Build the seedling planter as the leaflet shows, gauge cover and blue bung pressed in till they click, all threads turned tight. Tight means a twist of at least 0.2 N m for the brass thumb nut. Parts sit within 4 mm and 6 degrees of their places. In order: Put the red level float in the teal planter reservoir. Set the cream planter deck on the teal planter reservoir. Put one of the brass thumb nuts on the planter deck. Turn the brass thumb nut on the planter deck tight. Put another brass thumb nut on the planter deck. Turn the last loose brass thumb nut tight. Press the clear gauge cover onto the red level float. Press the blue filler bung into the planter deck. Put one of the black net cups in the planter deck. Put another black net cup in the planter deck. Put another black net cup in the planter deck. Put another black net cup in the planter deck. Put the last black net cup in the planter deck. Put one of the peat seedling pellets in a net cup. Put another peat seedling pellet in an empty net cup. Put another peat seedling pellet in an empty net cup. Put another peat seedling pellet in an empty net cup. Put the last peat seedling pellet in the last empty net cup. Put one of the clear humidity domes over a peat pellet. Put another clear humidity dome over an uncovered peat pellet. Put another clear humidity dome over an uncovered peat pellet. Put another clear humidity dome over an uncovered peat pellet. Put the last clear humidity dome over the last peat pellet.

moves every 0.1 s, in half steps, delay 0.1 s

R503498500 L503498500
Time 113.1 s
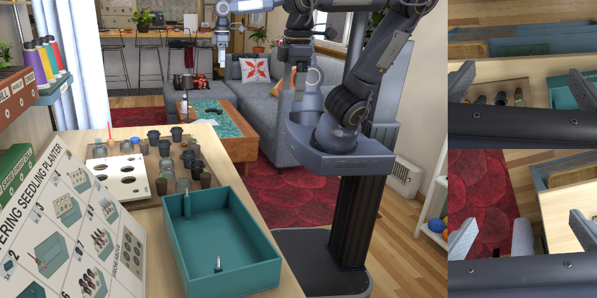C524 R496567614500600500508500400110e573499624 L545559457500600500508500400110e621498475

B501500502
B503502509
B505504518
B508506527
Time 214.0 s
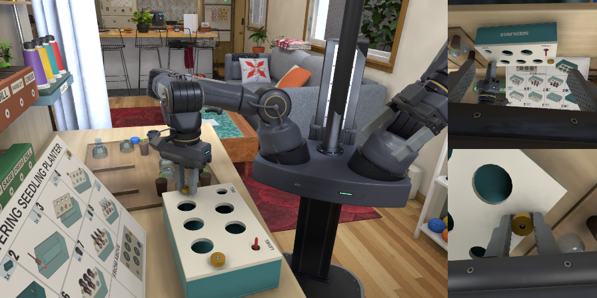C524 R478609413499600499424500564025e455560487 L577568394432573494509500400110e661498456

R504498502499616498500
R506498500499616498500
R504498499499616498500e506480500
R504498499499618498500
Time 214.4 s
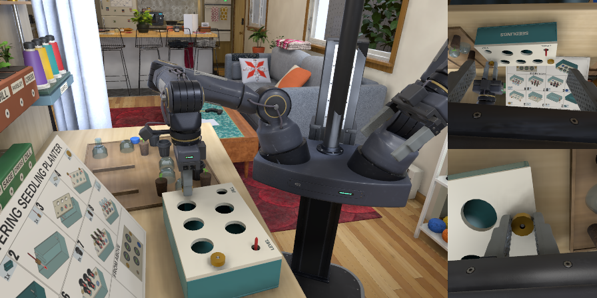C524 R478609414499600500495500600025e456555488 L577568394432573494509500400110e661497456

R504498499499618498500
R506498498499616498500
R506498498499614498500
R505498496497614497500e508476503
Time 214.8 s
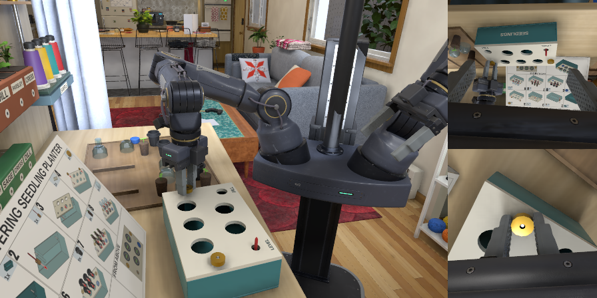C524 R478609414499600500570500571025e458549489 L577568394432573494509500400110e661497456

R505498496496618498500
R505498496497616500500
R503498497499616498500
R502498496499616498500e511474501
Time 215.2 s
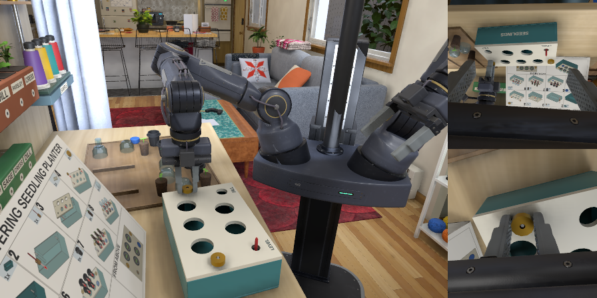C524 R479609414500600500600500497025e460542489 L577568394432573494509500400110e661498456

R502498496499618498500
R502498496497616500500
R502498496497618500500
R500498497499618498500
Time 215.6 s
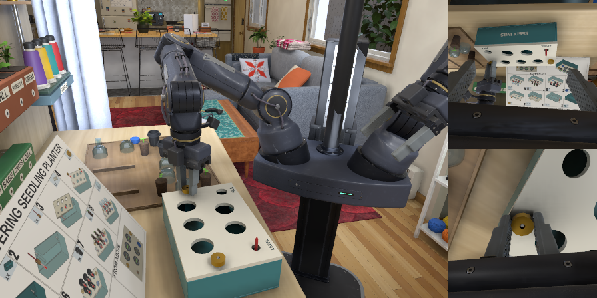C524 R479609414500600500565500424025e463536489 L577568394432573494509500400110e661498456

R500498497499616498500
R500498497497618500500
R499498498497614500500e510484499
R500498500497616500500e506492500
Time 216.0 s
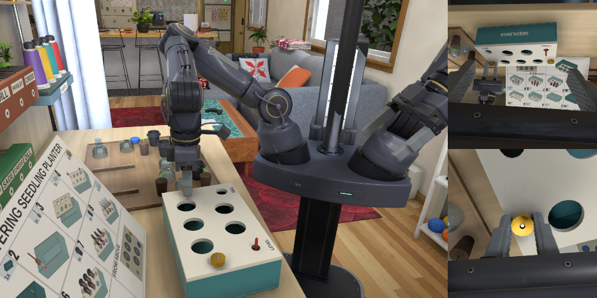C524 R479610413500600500498500400025e466531488 L577568394432573494509500400110e661498456

R500498500498616501500
R500498500500610500510
R500498500498574501500
R501498502498536501500
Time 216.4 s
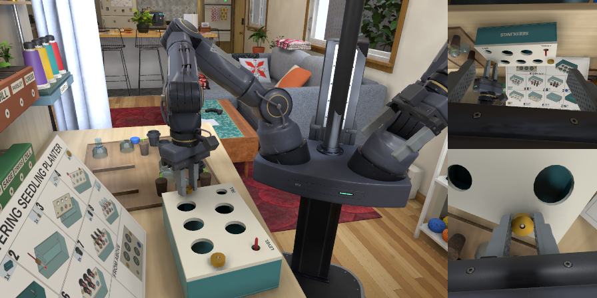C524 R479610413500600499426500433025e469527488 L577568393432573494509500400110e661498456

hold
R501498502500502500500
hold
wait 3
R501498502500456500500
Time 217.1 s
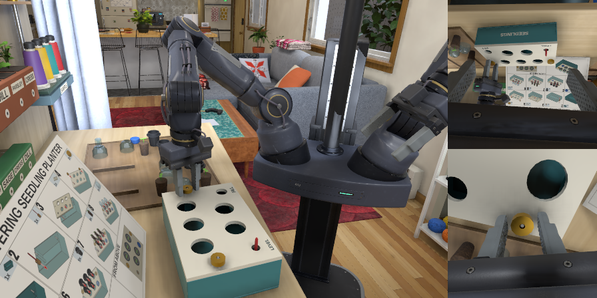C524 R479609413500600499423499436035e469527488 L577568394432573494509500400110e661498456

R501498502500414500500
R500500503498392501500
R500500503498390501500
R501498502498392501500
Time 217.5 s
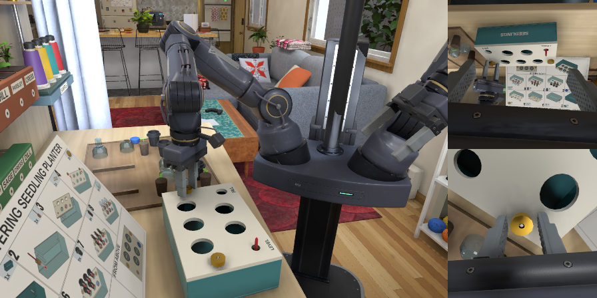C524 R479610413500600499471499404035e465532489 L577568394432573494509500400110e661498456

R503498500501390502500
R503498500501390502500
R501498502501390502500
R500498503500390500500
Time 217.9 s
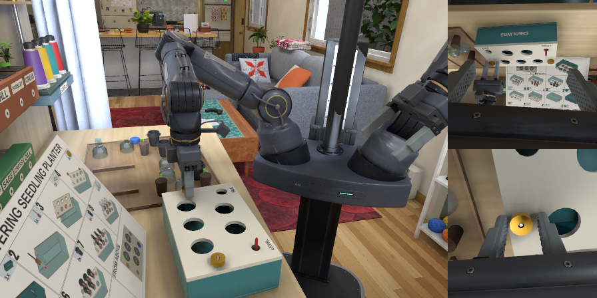C524 R479609413500600499547499412035e462539489 L577568394432573494509500400110e661498456

R501500502498392501500
R501500502498392501500
R503498503500392503500
R501498502501392502500e486534496
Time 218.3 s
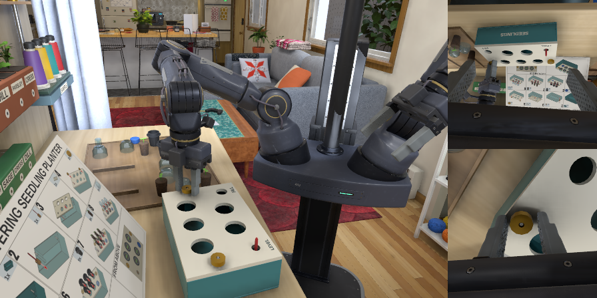C524 R479610413500600499592499461035e460543490 L577568394432573494509500400110e661498456

R501498502501394502500
R501500502501390502500
R501498502498390501500
R503498500498388501500e492528497
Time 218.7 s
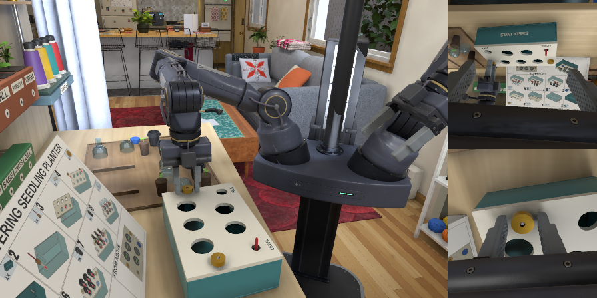C524 R479610413500600500589500546035e457551489 L577568394432573494509500400110e661497456

R501498502501392502500
R503500500501392502500
R501498502498392501500e493528495
R503498503498390501500
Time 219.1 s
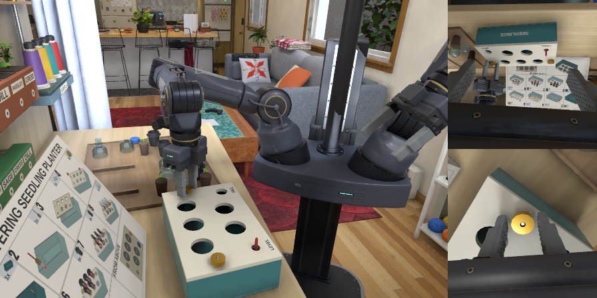C524 R479610413500600500531500595035e455556488 L577568394432573494509500400110e661498456

R501498502500392503500
R501498502501390502500e495524494
R501500502500390500500
R501500502500390500500e498506501
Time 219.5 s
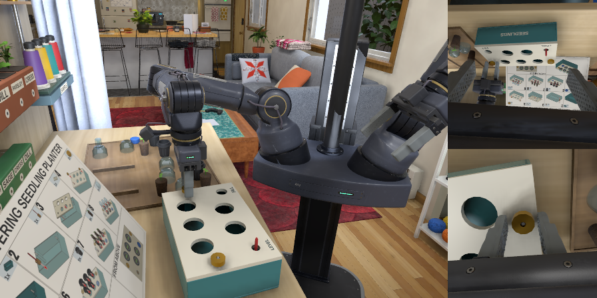C524 R479609413499600499464500593035e455560487 L577568394432573494509500400110e661497456

R501498502500390503500e503488500
R503498500500392503500
R503498500500396500485
R501498502500430500500
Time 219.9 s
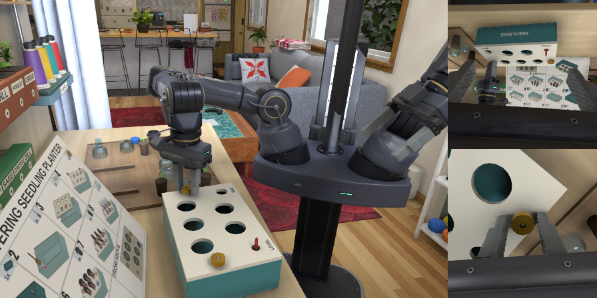C524 R479609413499600499409500541035e455560487 L577568394432573494509500400110e661498456

R501498502500468500500
R501498502500490500500
hold
hold
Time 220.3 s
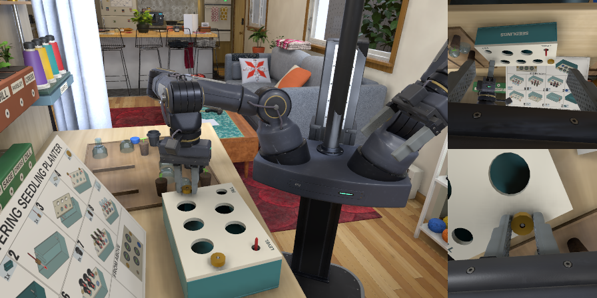C524 R479609413500600499400500509026e454561487 L577568394432573494509500400110e661498456

R503498500500500500492
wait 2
R503500500500544500500
R501500502499588498500e503488503
R504500502499608498500
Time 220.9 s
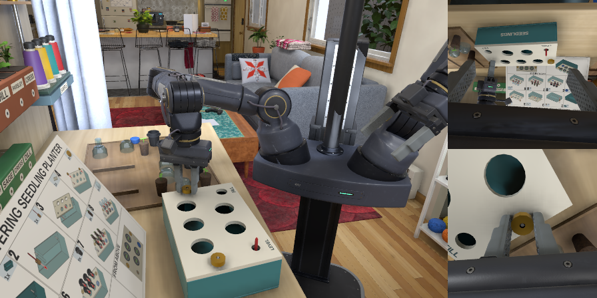C524 R479609413500600499407500537025e455560487 L577568394432573494509500400110e661498456

R504500502499612498500
R504500502499610498500e506478500
R504500502499610498500
R504500502499612498500
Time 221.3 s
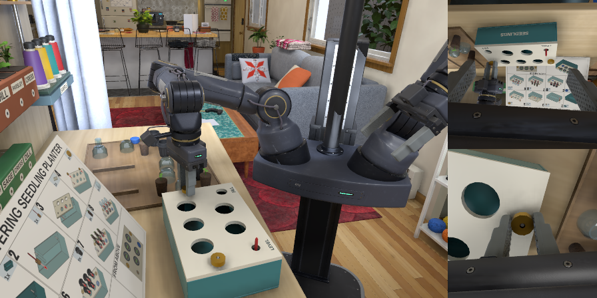C524 R478609413499600499451500587025e455556488 L577568394432573494509500400110e661498456

R504500502499610498500e505480503
R504500499499610498500
R504500499499610498500
R504500499499612498500
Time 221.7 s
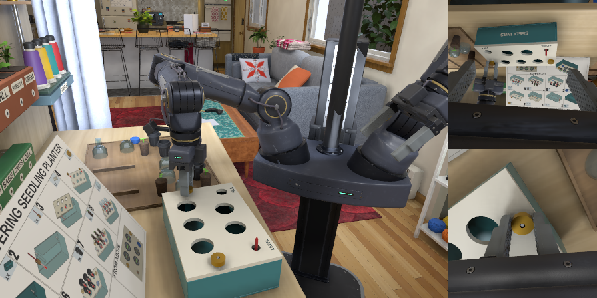C524 R478609414499600500526500596025e457551489 L577568394432573494509500400110e661497456

R504500499499610498500
R504500499499610498500e508478503
R504500499499612498500
R504500499499610498500
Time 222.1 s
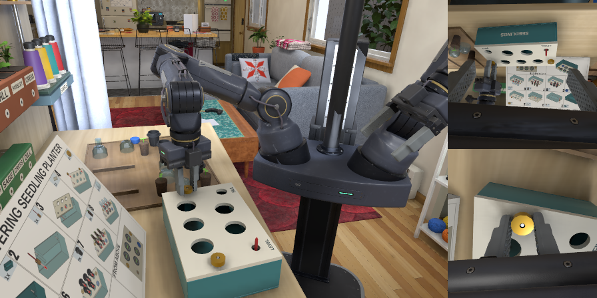C524 R479610414500600500591500541025e459544489 L577568394432573494509500400110e661498456

R503500497499610498500
R503500497499612498500
R503500497497612500500
R503500497497610500500
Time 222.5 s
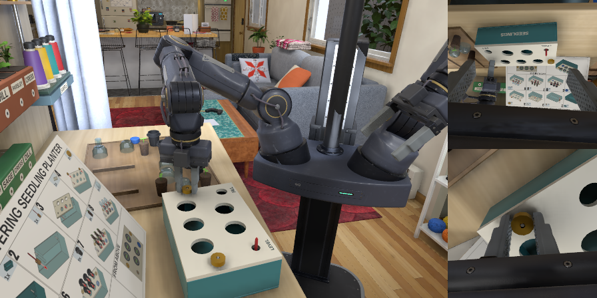C524 R479610414500600500594500465025e462538489 L577568394432573494509500400110e661498456

R502500499497612500500
R502500499499610498500
R502500499499610498500
R502500499497610500500e513480500
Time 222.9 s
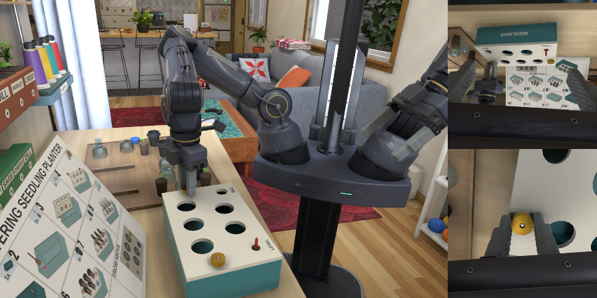C524 R479610414500600500542500409025e466531488 L577568394432573494509500400110e661498456

R502500499497612500500e504494502
R502500499497610500500e500498503
R502500499497608500500e497502503
R502500499497610500500
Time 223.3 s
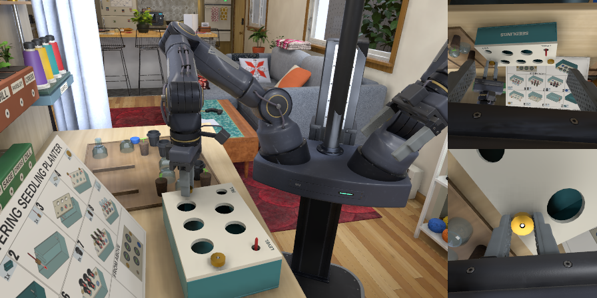C524 R479610413500600500474500403025e467530488 L577568394432573494509500400110e661498456

R500500500497602500510
R500500500497570500500
R501500502498534501500
R501500502498510501500
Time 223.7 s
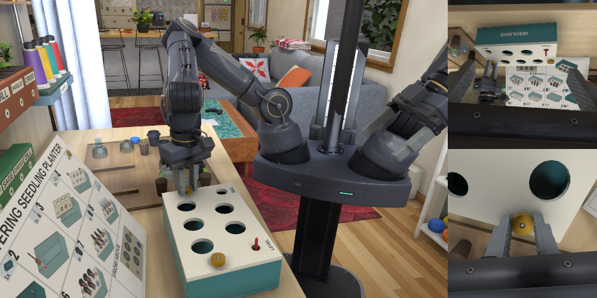C524 R479610413500600499424499435025e469527488 L577568394432573494509500400110e661497456

hold
R501498502500500500500
hold
hold
